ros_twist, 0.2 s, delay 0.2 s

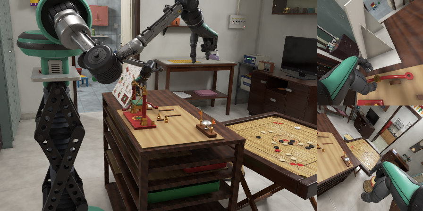R 468 -413 430, 7 3 -100, 91 41 8, 44, tips 15 6 124, 15 87 126, 6 44 74, -10 40 66, -22 39 60. L 467 314 103, 0 0 -100, 29 -96 0, 38, tips 15 -20 124, 24 -73 125, 6 -74 125, -10 -40 66, -22 -40 59. Base. Camera -61 -1365 563, 35 89 -29, 94 -35 3

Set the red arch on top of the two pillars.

right_twist: {linear: {x: 0.000, y: 0.000, z: 0.000}, angular: {x: 0.00, y: 0.00, z: 0.00}}
right_gripper: {position: 0.045}
right_thumb: {thumb_x: 0.000, thumb_y: 0.000, thumb_z: 0.000}
right_index: {index_x: 0.000, index_y: 0.000, index_z: 0.000}
right_middle: {middle_x: 0.000, middle_y: 0.000, middle_z: 0.000}
right_ring: {ring_x: 0.000, ring_y: 0.000, ring_z: 0.000}
right_little: {little_x: 0.000, little_y: 0.000, little_z: 0.000}
left_twist: {linear: {x: -0.005, y: 0.003, z: -0.071}, angular: {x: 0.02, y: -0.01, z: -0.02}}
left_gripper: {position: 0.038}
left_thumb: {thumb_x: 0.000, thumb_y: 0.000, thumb_z: 0.000}
left_index: {index_x: 0.000, index_y: 0.000, index_z: 0.000}
left_middle: {middle_x: 0.000, middle_y: 0.000, middle_z: 0.000}
left_ring: {ring_x: 0.000, ring_y: 0.000, ring_z: 0.000}
left_little: {little_x: 0.000, little_y: 0.000, little_z: 0.000}
cmd_vel: {linear: {x: 0.000, y: 0.000}, angular: {z: 0.00}}
